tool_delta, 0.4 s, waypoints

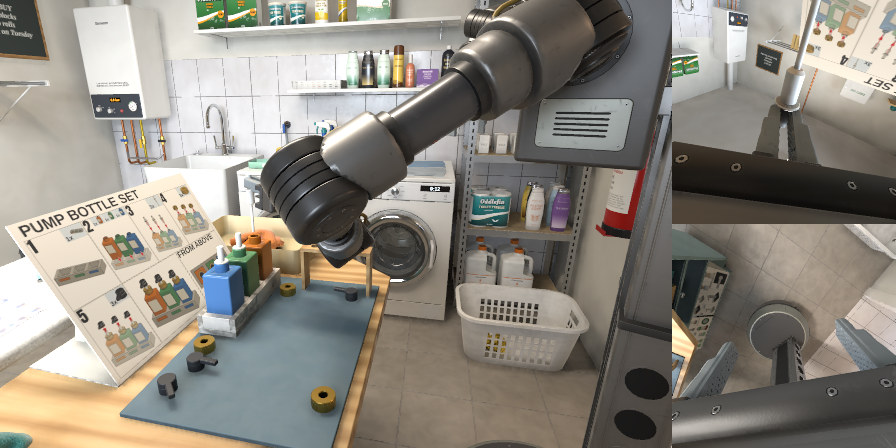R 393 122 1226, 1 100 0, 86 0 51, 110. L -181 185 842, -77 -11 63, -64 -1 -77, 10. Base. Camera 453, 0 32 95, 100 1 0

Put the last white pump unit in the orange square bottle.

R500500500 L544501494500499499490 B500500500
